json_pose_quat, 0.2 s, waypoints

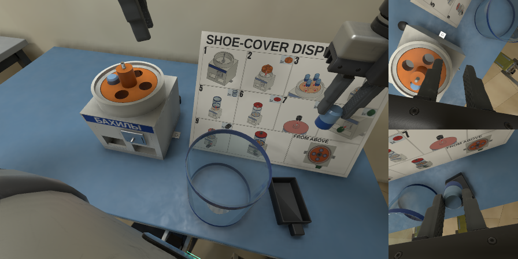R 400 -100 232, 0 0 -100, 12 -99 0, 25. L 340 217 332, 8 -15 -98, -89 -46 0, 30. Base. Head 24 52. Camera 109 30 446, 56 25 -79, 41 -91 0
{"right": {"position": [0.400, -0.100, 0.232], "rotation": [0.000, -0.998, -0.060, 0.001], "gripper": 0.025}, "left": {"position": [0.340, 0.217, 0.332], "rotation": [0.045, 0.850, -0.520, 0.075], "gripper": 0.030}, "base": [0.000, 0.000, 0.000], "head": [0.419, 0.907]}

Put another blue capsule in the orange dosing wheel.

{"right": {"position": [0.401, -0.099, 0.232], "rotation": [0.001, -0.998, -0.060, 0.000], "gripper": 0.015}, "left": {"position": [0.340, 0.218, 0.332]}, "base": [-0.005, 0.000, 0.209]}
